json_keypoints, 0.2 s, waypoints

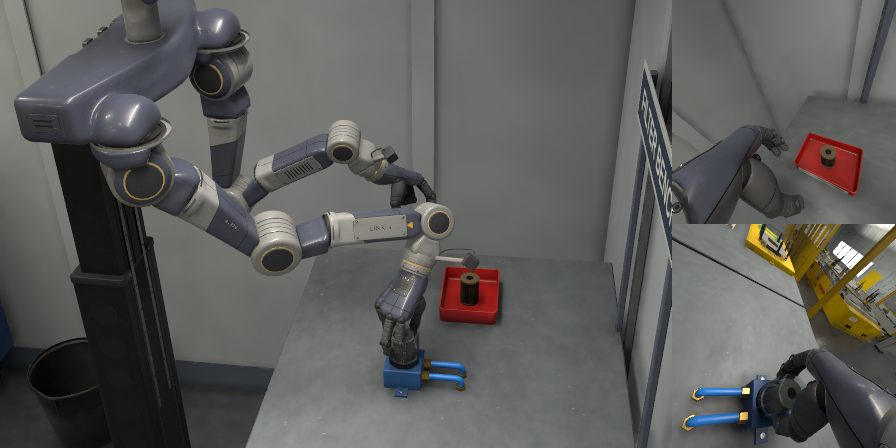R 493 -63 938, 1 0 -100, -45 -89 0, 49, tips 5 15 123, 26 76 125, 7 81 126, -10 43 56, -22 42 51. L 472 229 1035, 28 -23 -93, -63 -78 0, 65, tips 15 -7 125, 24 -86 126, 6 -87 126, -10 -41 65, -22 -39 60. Base. Camera 700 -1375 2014, -21 83 -52, 98 21 -5
{"right": {"points": [492.1, -63.1, 1057.9, 508.5, -32.8, 938.0, 477.4, -93.8, 937.8], "thumb": [5.3, 15.0, 123.3], "index": [26.3, 76.0, 125.3], "middle": [7.4, 81.0, 125.5], "ring": [-10.1, 43.2, 55.8], "little": [-21.9, 42.0, 50.7]}, "left": {"points": [438.7, 257.0, 1147.0, 445.4, 196.5, 1035.3, 498.9, 262.3, 1035.1], "thumb": [15.0, -6.7, 124.6], "index": [23.7, -86.4, 125.5], "middle": [5.9, -86.7, 125.6], "ring": [-10.0, -40.6, 65.5], "little": [-21.7, -38.8, 59.6]}, "base": [0.0, 0.0, 0.000]}

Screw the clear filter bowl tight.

{"right": {"points": [488.5, -61.2, 1058.2, 501.4, -37.6, 938.2, 475.5, -84.7, 938.2], "thumb": [25.3, 36.0, 120.8], "index": [21.7, 67.7, 124.3], "middle": [5.4, 66.6, 122.4], "ring": [-10.2, 42.9, 55.8], "little": [-21.3, 41.2, 51.4]}, "left": {"points": [437.1, 257.5, 1147.5, 443.7, 196.7, 1035.8, 497.6, 263.0, 1035.5], "thumb": [15.1, -6.3, 124.6], "index": [23.7, -86.6, 125.5], "middle": [5.9, -87.0, 125.6], "ring": [-10.1, -40.7, 65.5], "little": [-21.4, -38.8, 59.7]}, "base": [-0.2, 0.0, 0.000]}
